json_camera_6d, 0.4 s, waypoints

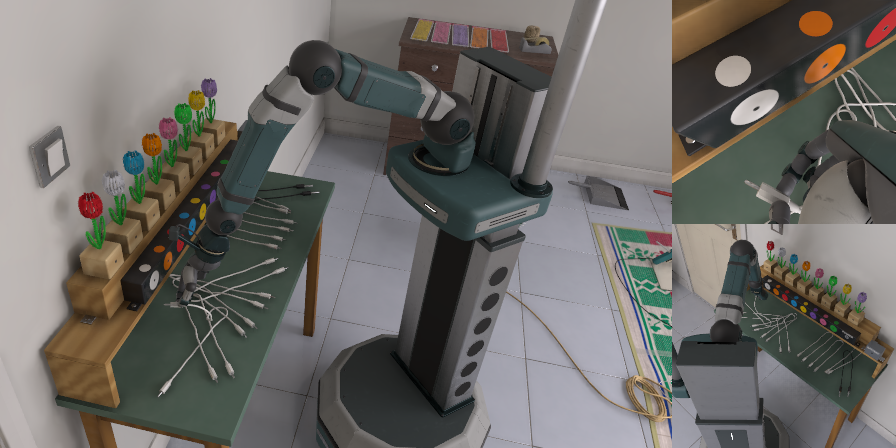R -339 185 1254, -27 94 -18, -34 8 94, 0, tips 17 35 106, 20 55 108, 6 45 63. Base. Camera 1040, 7 -80 -59
{"arm": {"position": [-0.339, 0.185, 1.254], "rotation": [-0.902, -0.317, -0.295, -0.336, 0.084, 0.938], "gripper": 0.000, "thumb": [0.017, 0.035, 0.106], "index": [0.020, 0.055, 0.108], "middle": [0.006, 0.045, 0.063]}, "base": [0.000, 0.000, 0.000]}

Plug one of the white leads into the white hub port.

{"arm": {"position": [-0.351, 0.143, 1.255], "rotation": [-0.903, -0.422, 0.077, 0.009, 0.161, 0.987], "gripper": 0.000, "thumb": [0.019, 0.042, 0.102], "index": [0.021, 0.046, 0.103], "middle": [0.006, 0.045, 0.063]}, "base": [0.000, 0.000, 0.000]}
